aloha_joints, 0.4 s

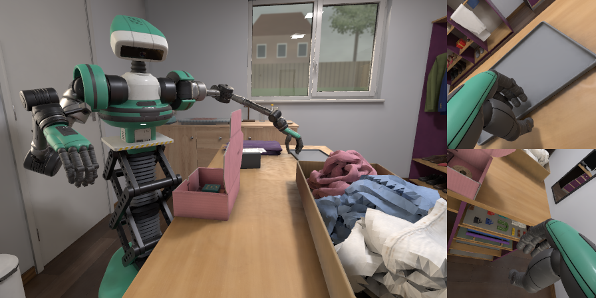R joints 15 32 19 121 49 -96 -14, 460 -341 937, 3 -1 -100, 93 35 2, 36, tips 14 21 124, 21 72 125, 4 73 125, -12 73 122, -27 75 109. L joints 99 99 -114 82 68 -36 41, 398 692 831, 0 0 -100, -75 -67 0, 28, tips 15 -26 124, 21 -70 126, 4 -68 126, -12 -68 121, -28 -70 109. Torso joints 243. Base. Camera 1120 -455 1131, -73 65 -21, 66 75 -1
[1.726, 1.723, -1.992, 1.427, 1.190, -0.625, 0.708, 0.29, 0.015, -0.026, 0.124, 0.021, -0.070, 0.126, 0.004, -0.068, 0.126, -0.012, -0.068, 0.121, -0.028, -0.070, 0.109, 0.257, 0.554, 0.330, 2.104, 0.849, -1.672, -0.246, 0.38, 0.014, 0.021, 0.124, 0.021, 0.072, 0.125, 0.004, 0.073, 0.125, -0.012, 0.073, 0.122, -0.027, 0.075, 0.109, 0.243, 0.000, 0.000, 0.000]

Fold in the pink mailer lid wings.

[1.753, 1.774, -1.882, 1.477, 1.207, -0.751, 0.637, 0.28, 0.015, -0.026, 0.124, 0.021, -0.067, 0.126, 0.003, -0.068, 0.126, -0.012, -0.068, 0.122, -0.027, -0.070, 0.109, 0.258, 0.555, 0.329, 2.104, 0.849, -1.671, -0.246, 0.38, 0.014, 0.021, 0.124, 0.021, 0.073, 0.125, 0.004, 0.073, 0.125, -0.012, 0.073, 0.122, -0.027, 0.075, 0.109, 0.243, 0.000, 0.000, 0.000]
